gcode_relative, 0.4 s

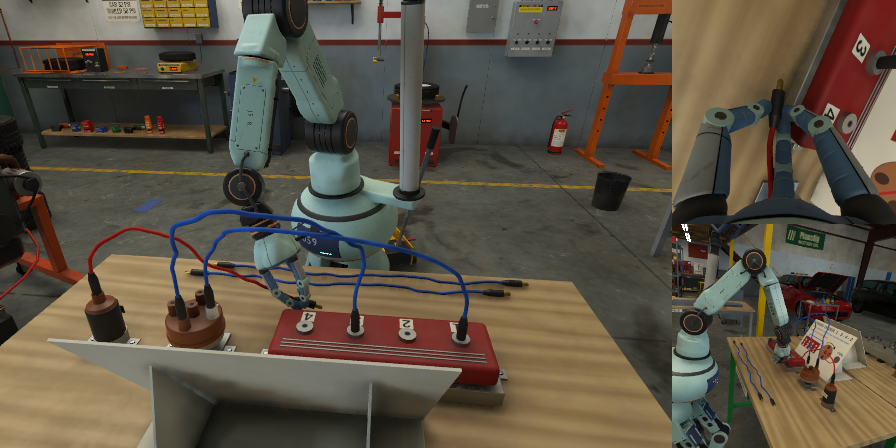R 385 186 61, 3 50 -87, 90 36 24, 7, tips 0 -24 147, 5 1 148, -5 2 148. Base. Camera 900 594 555, -76 -48 -44, -53 85 -1

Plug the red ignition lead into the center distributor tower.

G91 G1 X7.3 Y-15.1 Z37.2 A-0.6 B-14.2 C17.9 S22.7
